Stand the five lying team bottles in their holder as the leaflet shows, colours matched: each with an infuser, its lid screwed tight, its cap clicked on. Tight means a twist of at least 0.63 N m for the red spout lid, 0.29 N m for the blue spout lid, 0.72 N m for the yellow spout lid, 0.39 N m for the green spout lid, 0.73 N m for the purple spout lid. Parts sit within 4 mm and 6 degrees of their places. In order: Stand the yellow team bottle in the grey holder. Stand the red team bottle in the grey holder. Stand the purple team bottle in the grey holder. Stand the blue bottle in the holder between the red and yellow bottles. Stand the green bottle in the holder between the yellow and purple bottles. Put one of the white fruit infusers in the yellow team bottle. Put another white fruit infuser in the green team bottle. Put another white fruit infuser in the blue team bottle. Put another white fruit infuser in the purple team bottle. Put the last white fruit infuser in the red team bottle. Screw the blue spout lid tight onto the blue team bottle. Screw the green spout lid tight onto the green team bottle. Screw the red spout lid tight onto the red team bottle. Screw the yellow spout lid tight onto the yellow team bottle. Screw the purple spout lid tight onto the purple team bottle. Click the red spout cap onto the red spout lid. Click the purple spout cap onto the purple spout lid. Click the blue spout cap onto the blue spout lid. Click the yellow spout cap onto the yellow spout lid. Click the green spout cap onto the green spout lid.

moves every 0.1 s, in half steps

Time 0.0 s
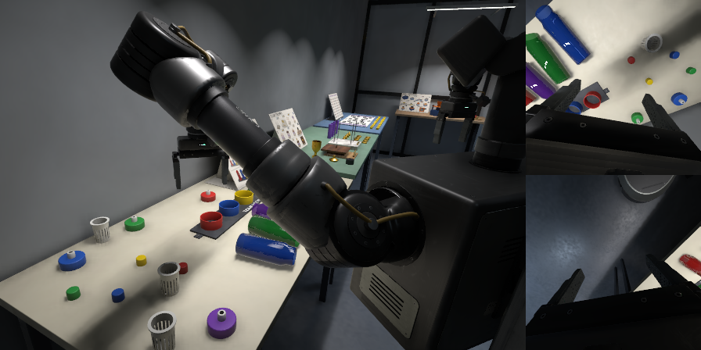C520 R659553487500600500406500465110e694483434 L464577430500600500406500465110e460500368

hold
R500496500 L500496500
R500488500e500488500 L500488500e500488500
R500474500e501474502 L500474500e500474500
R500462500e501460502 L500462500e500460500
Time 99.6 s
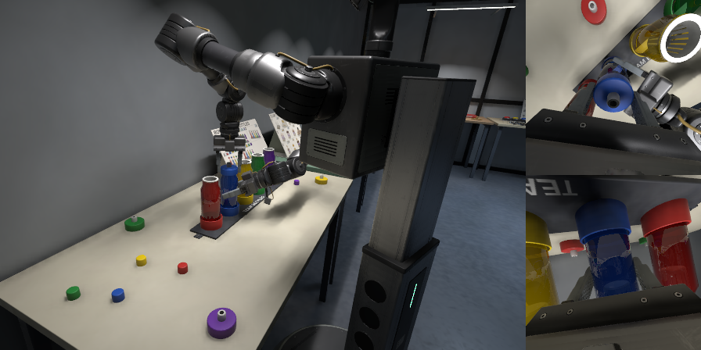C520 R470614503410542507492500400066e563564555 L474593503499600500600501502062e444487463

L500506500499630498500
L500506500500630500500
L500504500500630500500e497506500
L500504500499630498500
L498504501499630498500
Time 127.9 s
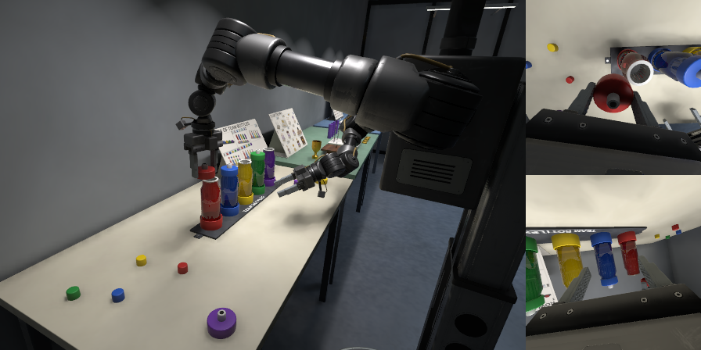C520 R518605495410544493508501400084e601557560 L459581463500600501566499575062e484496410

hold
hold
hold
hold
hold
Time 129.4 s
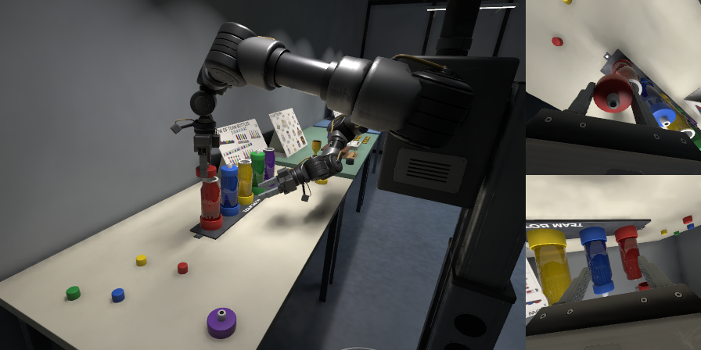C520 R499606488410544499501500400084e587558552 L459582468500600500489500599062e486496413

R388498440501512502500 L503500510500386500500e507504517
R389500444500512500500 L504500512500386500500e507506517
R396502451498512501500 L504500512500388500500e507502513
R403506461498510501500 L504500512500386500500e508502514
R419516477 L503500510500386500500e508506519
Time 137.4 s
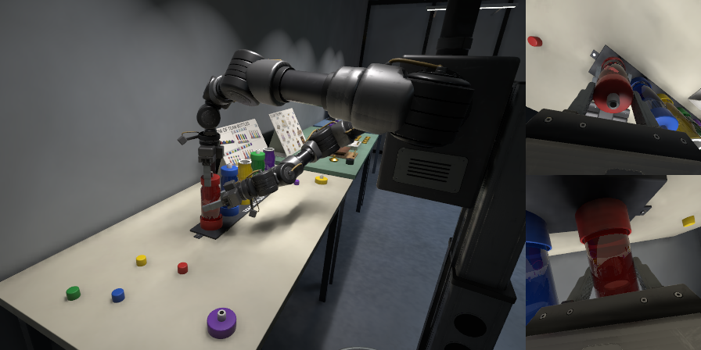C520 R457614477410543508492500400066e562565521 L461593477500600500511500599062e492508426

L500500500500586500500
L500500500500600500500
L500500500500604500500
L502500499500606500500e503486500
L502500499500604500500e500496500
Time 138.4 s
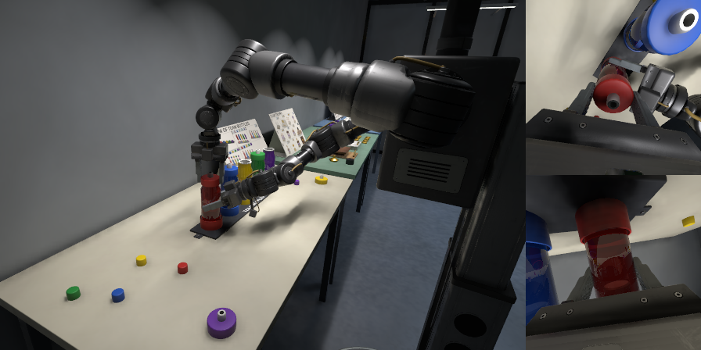C520 R457614477410543508492500400066e562565521 L461593477500600500599500490062e493503425

L500500500500534500500
L502500499500530500500
L502500499500530500500e500502500
L502500499500530500500
L500500500500530500500e501504502
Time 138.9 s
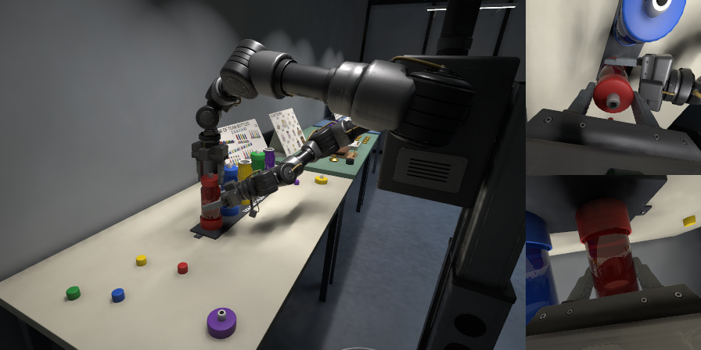C520 R457614477410543508491500400066e562565520 L461593477500600500594500465062e493503425

L502500499500532500500
L502500499500534500500
L502500499500534500500e500502500
R500500500500500500500 L500500500500492500500e501502502
hold
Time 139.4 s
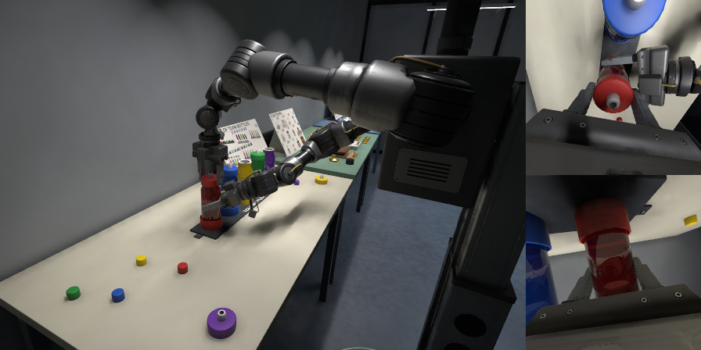C520 R457614477410543508491500400065e562565520 L461593477500600500589500453062e493503426

hold
hold
hold
R501500502500506500519 L498500501500494500516
hold
hold
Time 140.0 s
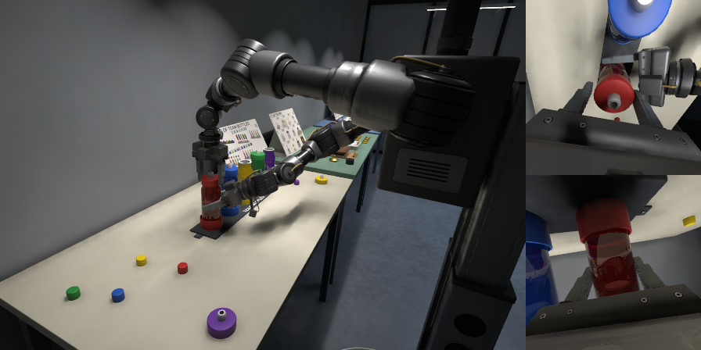C520 R457614477410543508491500400078e562565521 L461593477500600500590500456078e493503426

hold
R504496499 L502490499
R520490498 L502462499
R545478497 L503436505504488502500
R578464496502500499500 L516432518509460506500
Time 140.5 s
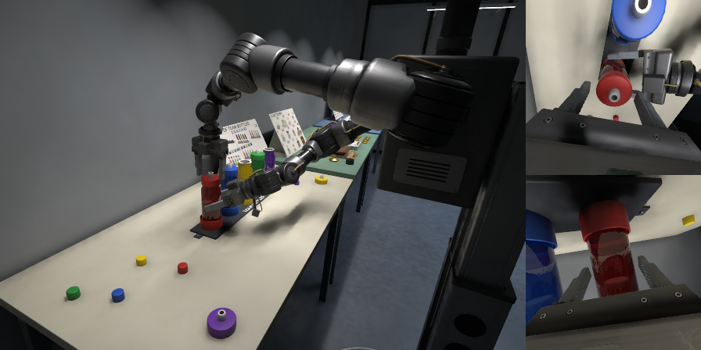C520 R461612477410543510489500401084e564565523 L461587477500600501591501459078e493498424

R604460494508496497495e524476561 L528442532516430508500
R623474496523488488500e522464565 L539456544523406511500
R625492509536480479500e527464565 L539466548529396509500
R617506537545474473500e549476575 L542478551532390504500
R605510565548468471500e578492584 L541486554537390500500
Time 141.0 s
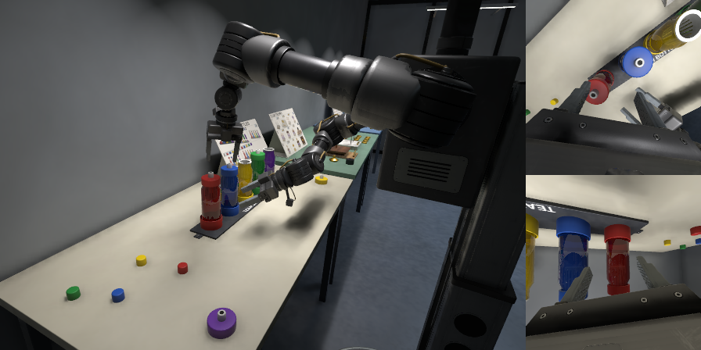C520 R490607478415552509503522402079e572558539 L470576488486598516593508536078e489495418

R597512588547466469500e597502583 L544496555541394495500
R593514603547464469500e597490580 L547502555546394492500
R591514607544462469500e581466575 L546508553549396489500
R590516605542460470500e569444569 L545512552551398485500
R590516608541458468500e569432569 L545514552555400480500
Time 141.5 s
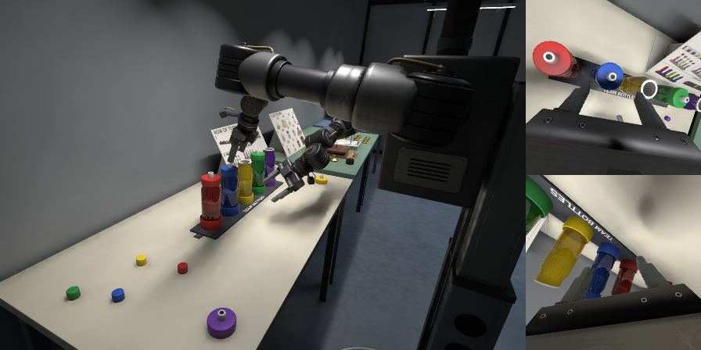C520 R513610502427568507540551424079e593552559 L481577501470589533529475593078e488505420

R593516608538456468500e576430561 L543516550560404477500
R593514608537454469500e586434554 L541520550563406475500
R593514606534454468500e588440547 L536524543565410471500
R591512607532452469500e591442538 L532530538567414467500
R590512608528450470500e597446532 L525538531570416464500
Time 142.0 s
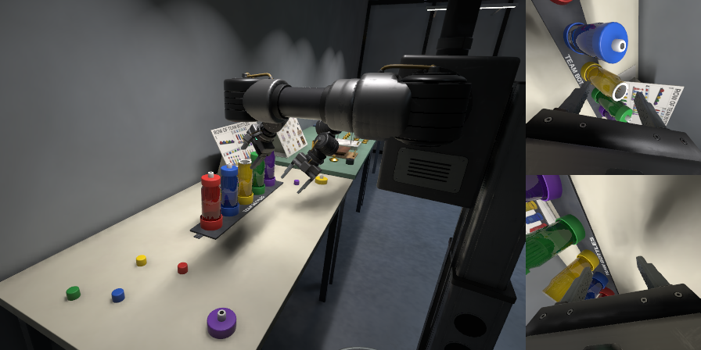C520 R536613528445583505577553464079e614537571 L491582513457576549450435557078e492522425

R587512607526448471500e590450522 L519546526574420462500
R583510608523448471500 L515550521577426460500
R582510611521446470500 L510556515579430456500
R578508612519444472500 L504562509582434453500e500578458
R574508614517444473500 L503566508583438451500e499546471
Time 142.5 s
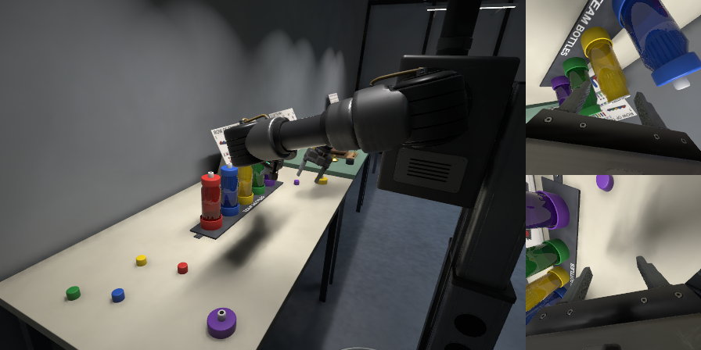C520 R557616555465594502593534514079e634526575 L495596518446557561417453470078e494546419

R572510614515444472500 L502560506579446453500e505524489
R570510618512442472500 L503546505566460462500e510514503
R566508620509442471500 L502532503547474473500e509506509
R567508621507442473500 L500516503527488486500e505502507
R561510609504446475500
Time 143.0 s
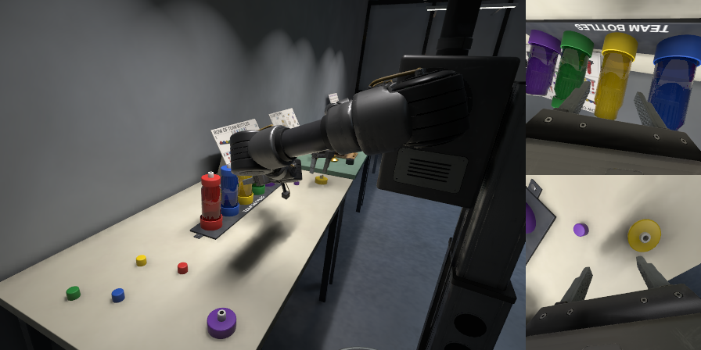C520 R575618585488599499579510560079e637522575 L495606519440543567426502432078e496551419

R545520583503458480500
R526526550502474489500
R512520523501488494500
hold
hold
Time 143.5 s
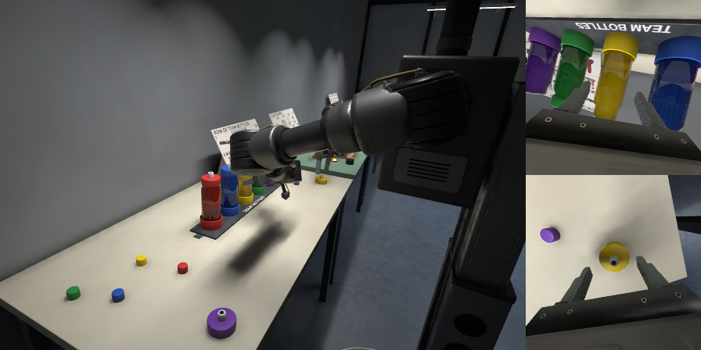C520 R581622597498600497565503576079e631523575 L495606519440542568426503433078e496550419

hold
R500514500502500499500
R500528500
R500544500502498499500
R500550500
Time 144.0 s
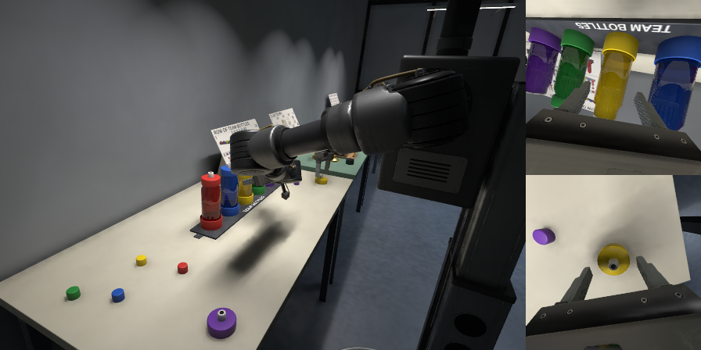C520 R582627597499600498565502576079e629526575 L495606519440542568426503433078e496550419

R499546498503500500500
R502534499503500500466
R499518498502500499500
hold
hold
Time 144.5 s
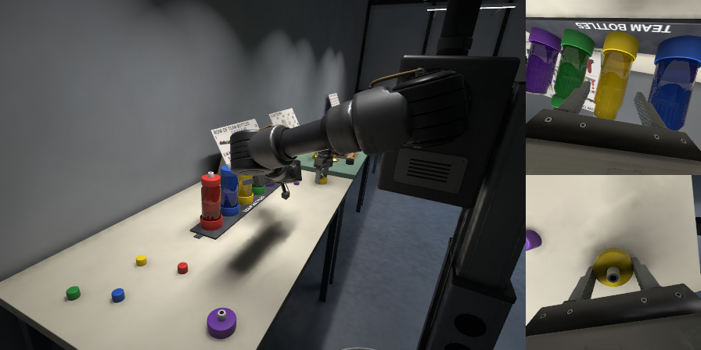C520 R581634597499600499565501576062e626530574 L495606519440542568426502433078e496550419

R499496498
R496466491500494500500
R488432479500484500500
R467414450500464500500e506450505
R448416421500444500500e488452504
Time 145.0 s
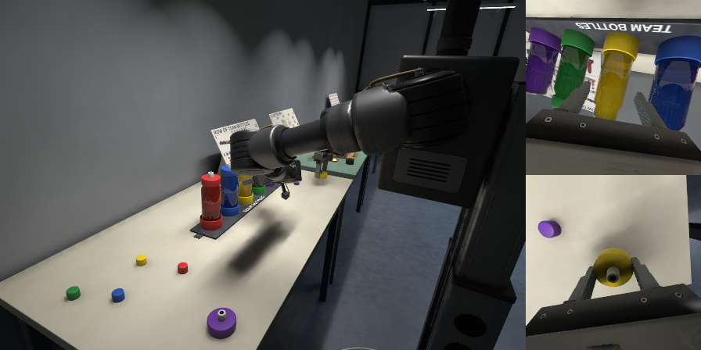C520 R579624592499600500556501583062e629524575 L495606519440542568426502433078e496550419

R436422403500430500500e471456501
R429426401499426498500
R421432404499426498500
R415440409499428498500e413458486
R407448412499428498500e399454479
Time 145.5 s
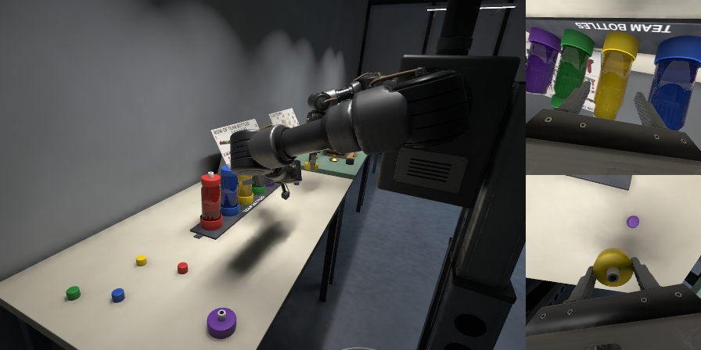C520 R560606569500600500498500600062e616514574 L495606519440542568426502433078e496550419

R398454413499426498500e391454472
R393458417500428500500e390464463
R393460419500430500500e391468455
R390462419498428501500e388464443
R390462419498428501500e388450430
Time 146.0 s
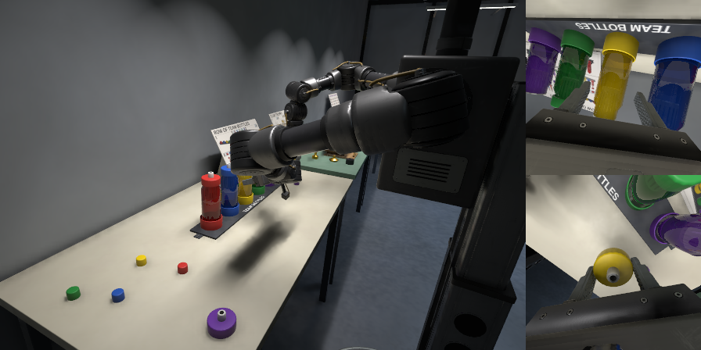C520 R534596549500600499439501579062e588504564 L495606519440542568426502433078e496550419

R390460419500428500500
R390460419501428502500
R388462426501428502500
R384466438500430500500
R382470462500432500500
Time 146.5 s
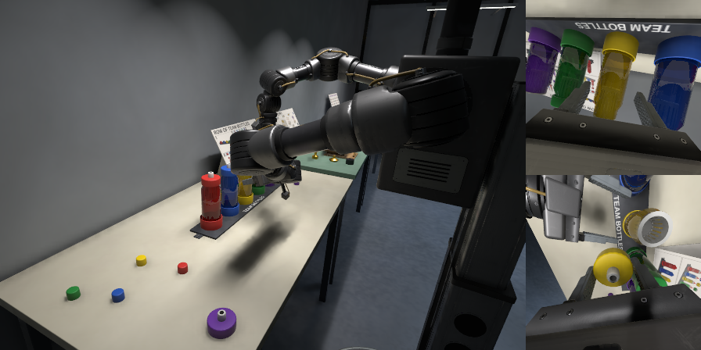C520 R505586530501600499404501528062e561495542 L495606519440542568426502433078e496550419

R382478483500434500500
R409496496500450503500
R448516500501472502500 L498502501500500500506
R481520504501490502500 L486512518498500501500
L470524541497502502500
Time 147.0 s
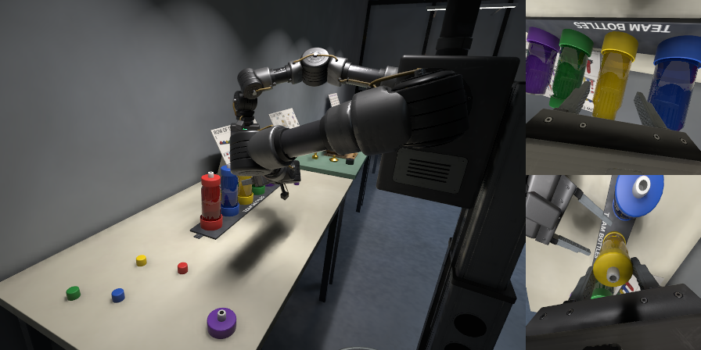C520 R487586528501600500400501493062e547499521 L494607520440542568426502433078e496551420

L460530551
L456530549
L464524538
L474518526
L488510514
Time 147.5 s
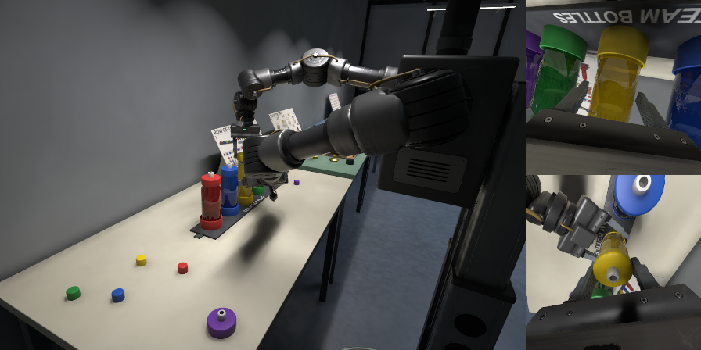C520 R487586528501600500400501493062e547499521 L484614531440543567426501433084e504555426

hold
hold
hold
hold
R501504502
R501510502501498502500 L500498500
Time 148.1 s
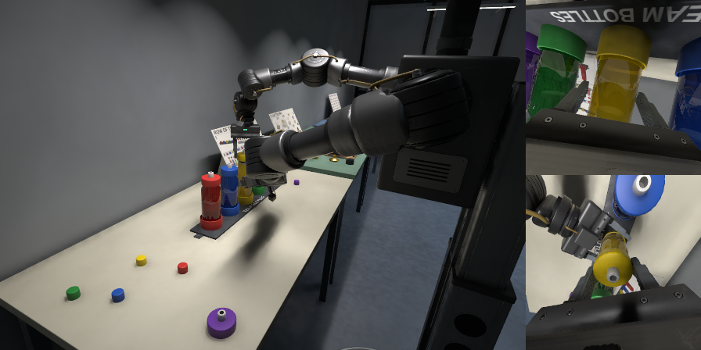C520 R487587529501600500400501493062e547500521 L484614532440543568426501433084e504555426

R501518502
R500524500 L500500500501500502463
R502528499 L500500500e501494504
R502528499500506500508 L500500500500500500500
R500516500500538500500
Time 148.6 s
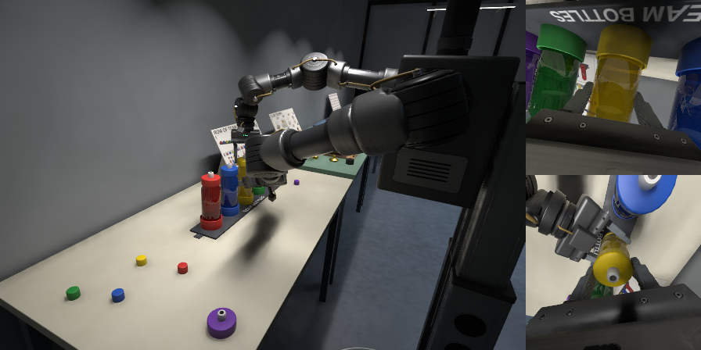C520 R487592529500600500400500494062e547503522 L484614532440542568425501433066e505554427

R500512500500574500500
R501512502500604500500
R503510500500620500500
R503510500500628500500
R503510500500628500500e501514502
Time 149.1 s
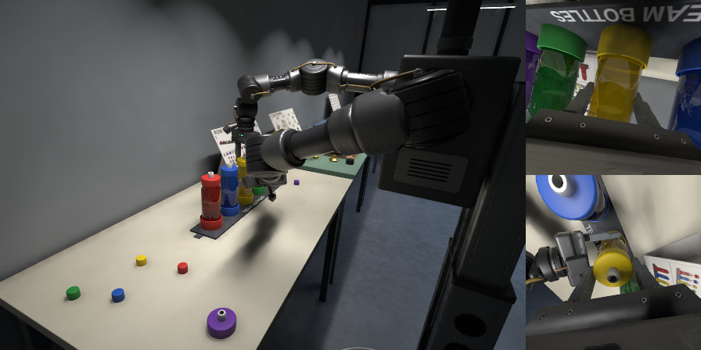C520 R487592529500600500429500571062e547508522 L484614532440542568425501433066e505554427

R502510499500630500500e501504504
R502510499500630500500e501504504
R502510499498630501500e501504502
R502508499497630500490e501504502 Le502500499
R502508499497632500500e503506500
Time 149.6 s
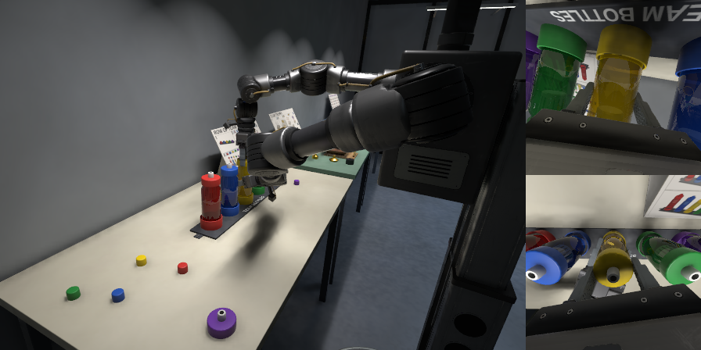C520 R487592528499600500533500595062e547508523 L484614532440542568425501433066e505553427

R500508497499630498500e498506501
R500508497499630498500e499504498
R500508497500630500500e500504497
R500508500500630500500e499504498
R500506500498630501500e498506497
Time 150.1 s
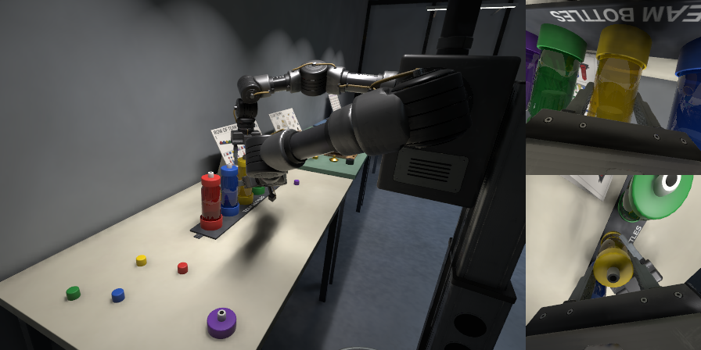C520 R487592528499600500599500513062e547508523 L484614532440542568425501433066e504555427

R499506498500632500500e498506497 Le500496503
R499506498500630500500e498506497
R500506500498628501500e502504499
R500506500498630501500e499502498 Le500500500
R498506501500630500500e496502498
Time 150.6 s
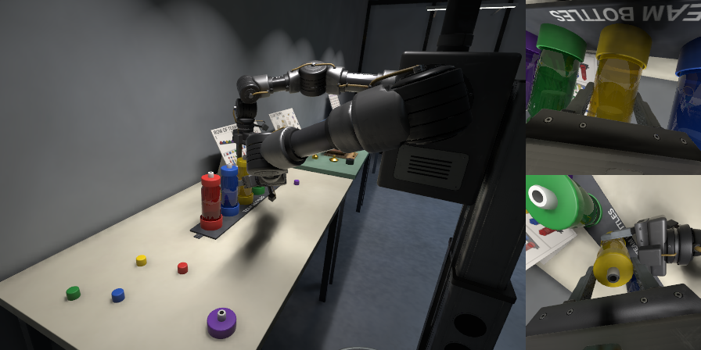C520 R487593528500600500555500416062e546508522 L484614532440542568425501433066e505553427

R500506500500628500500e499506498
R498506501500628500500e497506500 L500500500
R498504501500630500500e498504497
R501504502500632500500e500504500
R501504502501628502500
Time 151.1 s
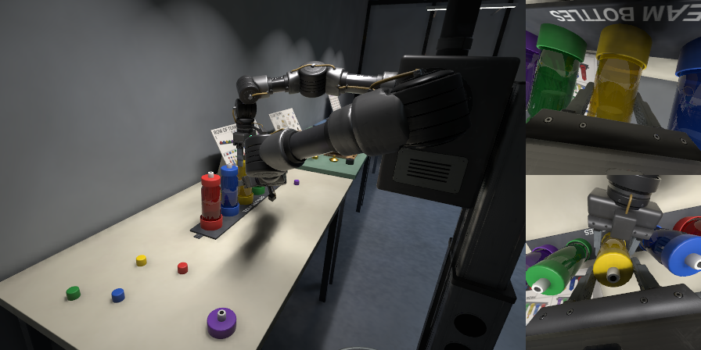C520 R487593529500600500450500413062e546509521 L484614532440542568425501433066e504554427

R501504502500618500500
R501504502500600500500
R500504500500562500500
R500504500500528500500
hold
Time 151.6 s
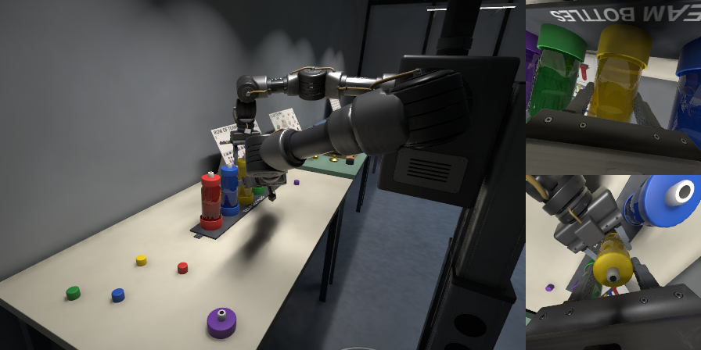C520 R487593529500600500406500465062e545512520 L484614532440542568425501433066e504554427

hold
R500502500500498500511
R500500500500490500500
R500500500500460500500
R500498500500426500500
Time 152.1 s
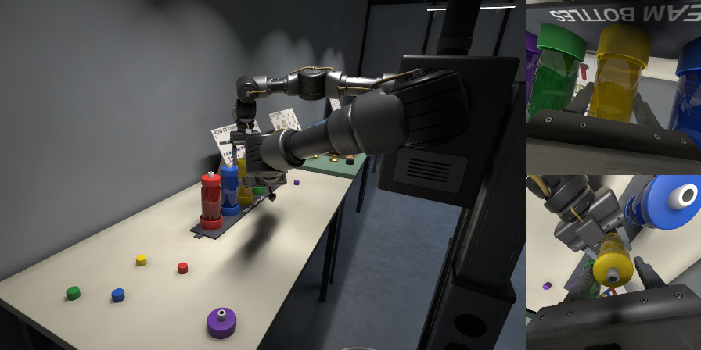C520 R487593529500600500411500455073e546512521 L484614532440542568426501433066e504554427

R500498500500396500500e503474505
R500498500500380500500
R502500499500374500500
R499500498500374500500
R499498498500374500500
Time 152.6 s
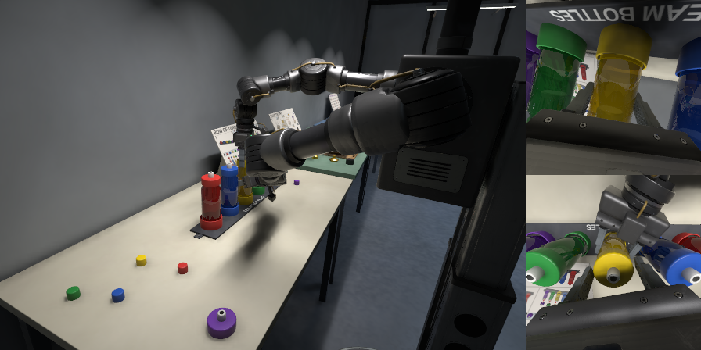C520 R487593529500600500489500401073e546506521 L484614532440542568426501433066e504554427

R500500497500372500500e502486503
R502500499500372500500e503494508
R502500499500372500500e502502506
R502498499500374500500
R502500499500374500500e501500502
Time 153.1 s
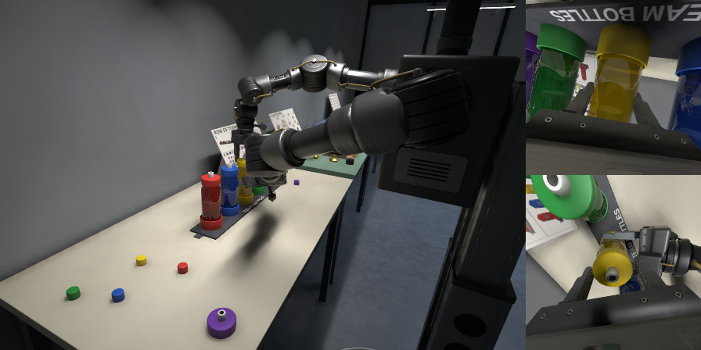C520 R487593528500600500584500446073e547504522 L484614532440542568426501433066e504554427

R500500500500384500500
R500500500500402500472e502502506
R500500500500442500500
R502502499500484500500
R500500500500528500500
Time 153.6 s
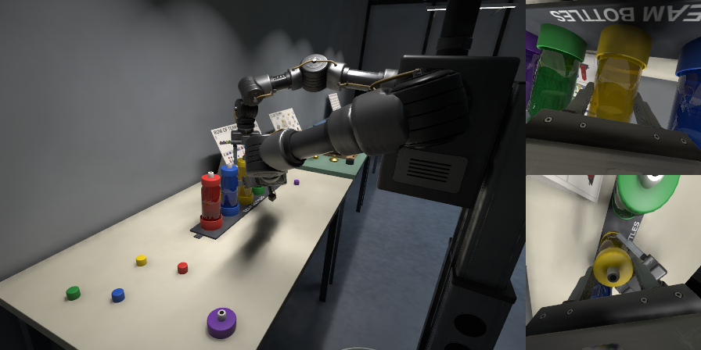C520 R487593528500600500600500509063e547504522 L484614532440542568426501433066e504554427

R500502500500562500500
R500502500500586500500
R500502500500598500500
R500502500500604500500
R500502500500606500500e497510500
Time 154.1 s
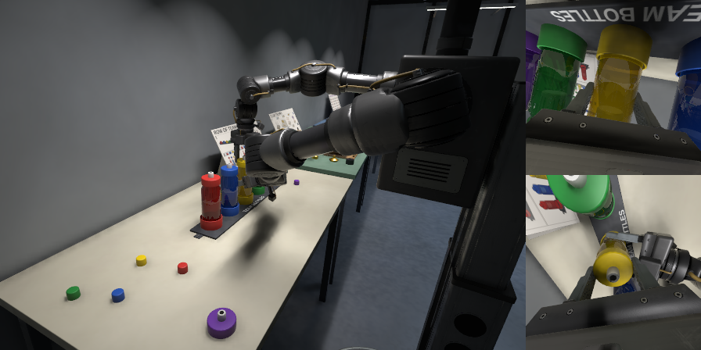C520 R487593528500600500581500442062e546509522 L484614532440542568425501433066e504554427

R500502500500606500500e499502498
R500502500500604500500e498498501
R500502500500596500500e499502498
R500502500500584500500e500500497
R500502500500562500500
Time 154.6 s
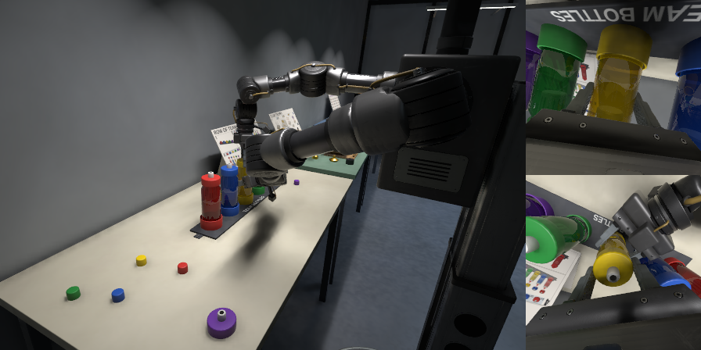C520 R487593528500600500511500401062e546509522 L484614532440542568425501433066e505554427

R500500500500542500500
R500500500500532500500e500500500
R500502500500530500500
R500502500500530500500
R500502500500530500500
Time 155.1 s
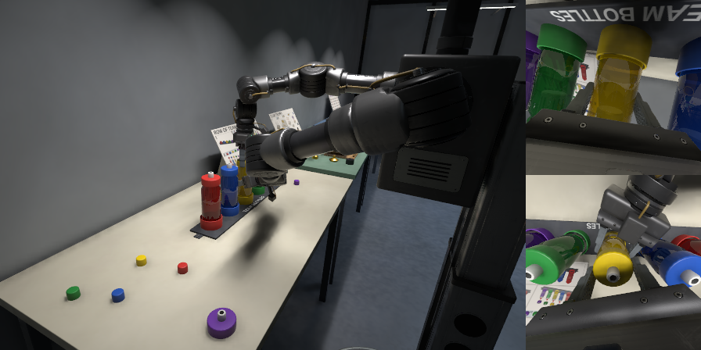C520 R487593529500600500479500402062e546509522 L484614532440542568425501433066e504554427

R500502500500530500500e501496502
R500502500500532500500
R500502500500532500500
R500502500500534500500
R500500500500498500500 L500500500500500500500
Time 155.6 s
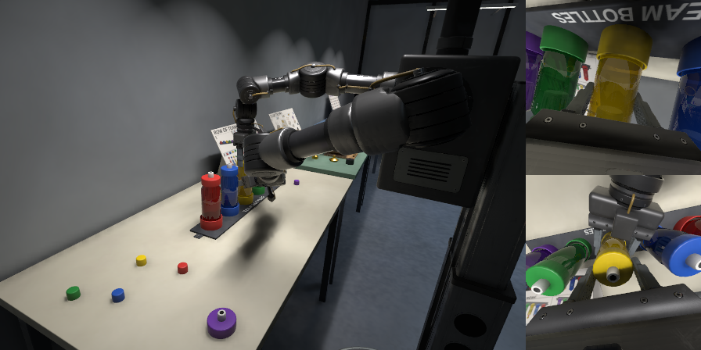C520 R487593529500600500458500409063e546509522 L484614532442542570423501436066e503553426

hold
hold
hold
hold
R500500500500496500517 L502500499502502499518
hold
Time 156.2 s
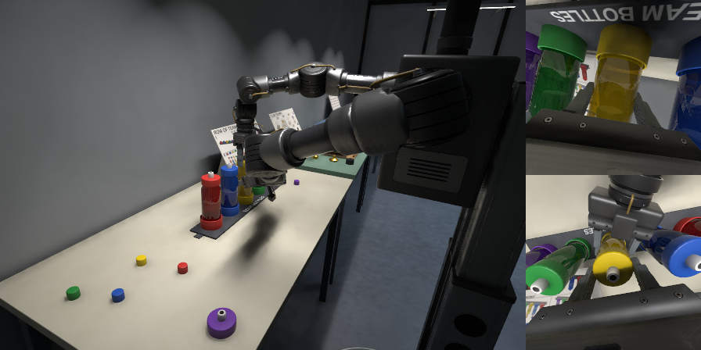C520 R487593529500600500461500408062e546509522 L484614532441542568425501434065e504554427

R500500500500496500500
hold
L500498500500502500500
hold
hold
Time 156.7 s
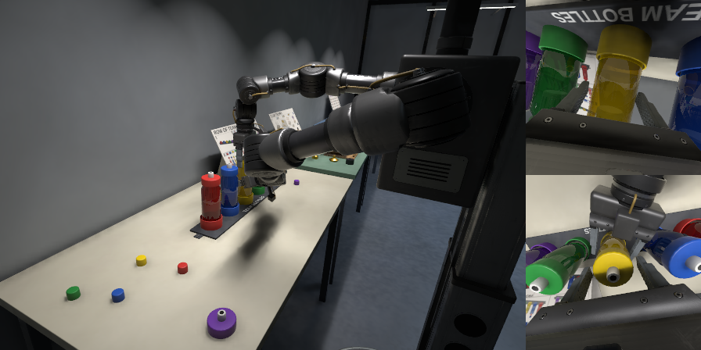C520 R487593529500600500463500407079e546509522 L484614532442542569424501435083e504554426

L510492490
L524484475
L543470450502500499500
R502496499 L558464426501502492495e450482447
R502472499e503474505 L552480411508504463500e438504404
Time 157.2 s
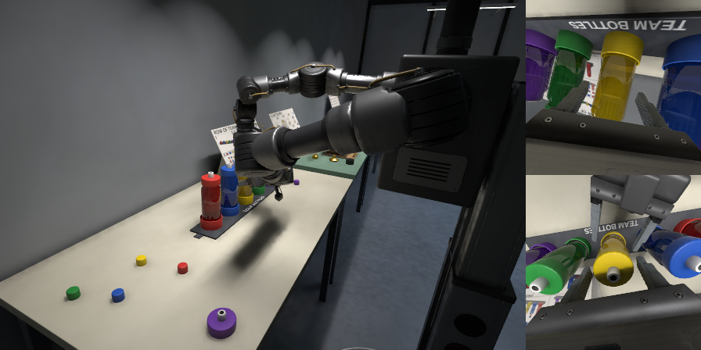C520 R487593529500600500463500407079e546509522 L492609523443543570424503436083e497551419

R505446497e510452510 L534502404514508431500e437534358
R525446480500498503500e530446545 L518518401516508410500e449548337
R548462461496496505500 L512522400514510403500e461534343
R556486438493488515500 L511524399506510405500e469510365
R547508417490478527500 L511522396497510414500e474490385
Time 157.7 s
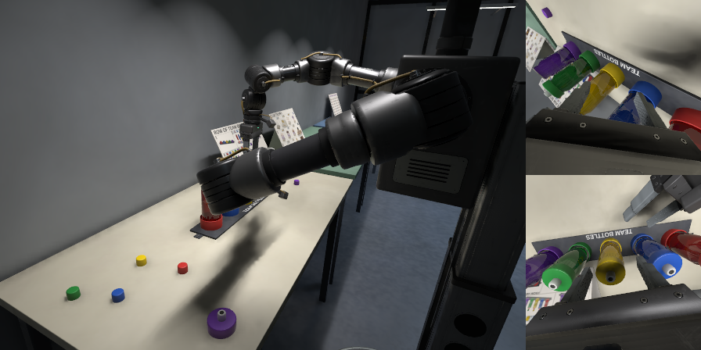C520 R494584521495600499466497406079e555499535 L497612498486561578442558443078e485558385

R532524393486468542500 L506518385482512424500e474470405
R513532377486462552500 L502514376471516439500e474454425
R503534367486460559500 L495510366461524456500e471438449
R501536364488460563500 L493508357452530471500e471424469
R495534366493460566500 L491504354447538481500e471416491
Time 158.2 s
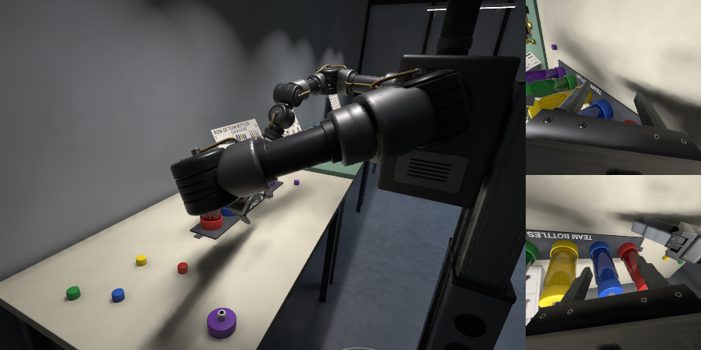C520 R497591492456588482502481402079e566512549 L497615467528576558463564433078e478547367

R486532370496462570500 L490500352445542488500
R471532378500466572500 L487498352447544491500
R460530389504472571500 L486496353454542494500
R459526411505480563500 L485496356460536496500
R467520437507486547500 L482498355470532502500e490444483
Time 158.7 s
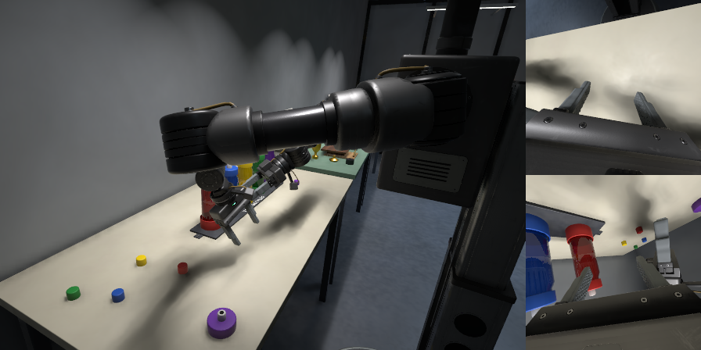C520 R490598463422553466537495407079e570545545 L494615431545589511442539429078e474531367

R480512465505492531500 L482500355477528509500e494444457
R491506484 L481504356486524518500e500458428
L481508361493520525500e511474401
R499500498 L478510363503516532500e522480373
L476510364508514539500
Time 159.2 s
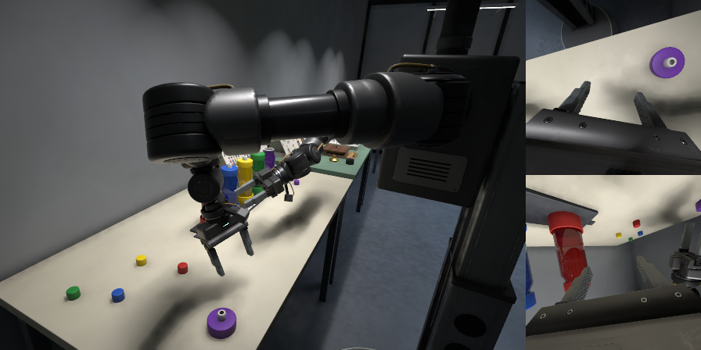C520 R487599459417543464540502408079e571553542 L489617397530595495424521439078e475521346

L476510367510512542500
L480514384510510537500
L487526416507508527500
L491528450503506518500
L495516479
